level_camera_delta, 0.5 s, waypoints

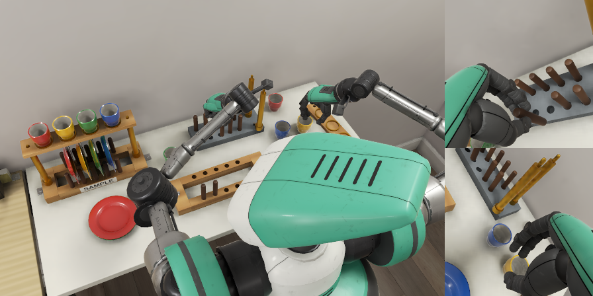R 291 960 847, 0 100 1, -80 0 60, 26, tips 15 26 124, 24 67 125, 6 67 125, -10 40 66, -22 39 59. L 17 976 846, 1 100 0, 61 0 -79, 6, tips 15 -36 124, 24 -56 126, 6 -57 125, -10 -40 60, -21 -40 54. Base. Camera 1946, 1 80 60, 100 -2 0

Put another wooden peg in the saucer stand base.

R499499499500499499499t500500500i500500500m500500500r500500499l500500500 L508488376499500500494t501490497i499506498m500505498r500498496l500498497 B500501501
